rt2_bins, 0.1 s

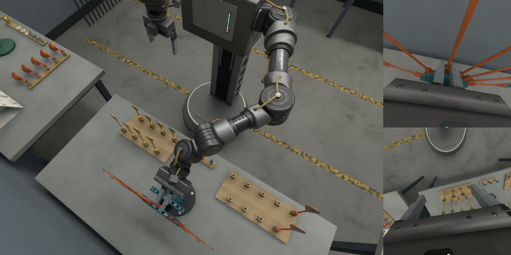R 381 -71 414, 0 0 -100, 0 100 0, 110. L 858 278 284, 88 4 -47, 4 -100 0, 13. Base. Camera 841 430 1031, -33 -28 -90, -59 81 -4

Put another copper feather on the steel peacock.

0 128 128 128 128 128 128 0 130 126 128 127 128 128 235 128 128 128
